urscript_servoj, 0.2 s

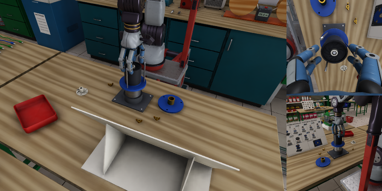R joints -9 -2 124 0 58 9, 670 58 199, 0 0 -100, 100 0 0, 77, tips 19 -47 147, 18 46 147, -18 46 147, -18 -46 147. Torso joints 329. Base. Camera 1255 375 611, -68 -30 -66, -43 90 3
servoj([-0.1575, -0.0335, 2.1588, 0.0039, 1.0137, 0.1557])
rq_move(99)
set_thumb([0.019, -0.047, 0.147])
set_index([0.018, 0.046, 0.147])
set_middle([-0.018, 0.046, 0.147])
set_ring([-0.018, -0.046, 0.147])
set_torso([0.329])
set_base([0.000, 0.000, 0.0000])

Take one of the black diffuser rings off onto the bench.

servoj([-0.1609, -0.0147, 2.1827, -0.0025, 0.9741, 0.1631])
rq_move(130)
set_thumb([0.019, -0.039, 0.147])
set_index([0.018, 0.036, 0.147])
set_middle([-0.018, 0.036, 0.147])
set_ring([-0.018, -0.035, 0.147])
set_base([0.000, 0.000, 0.0003])
